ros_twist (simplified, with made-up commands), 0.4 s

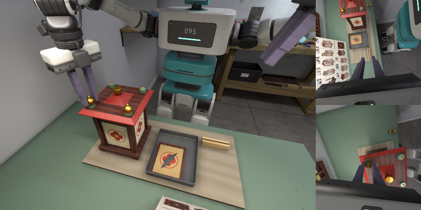R 567 -219 273, 0 0 -100, -97 25 0, 25. L 374 258 409, 3 -31 -95, -99 -11 0, 28. Base. Camera 840 122 552, -73 -28 -62, -37 93 1

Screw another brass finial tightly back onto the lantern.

right_twist: {linear: {x: 0.000, y: 0.000, z: -0.001}, angular: {x: 0.00, y: 0.00, z: 2.11}}
right_gripper: {position: 0.040}
left_twist: {linear: {x: 0.000, y: 0.000, z: 0.000}, angular: {x: 0.00, y: 0.00, z: 0.00}}
left_gripper: {position: 0.028}
cmd_vel: {linear: {x: 0.000, y: 0.000}, angular: {z: 0.000}}
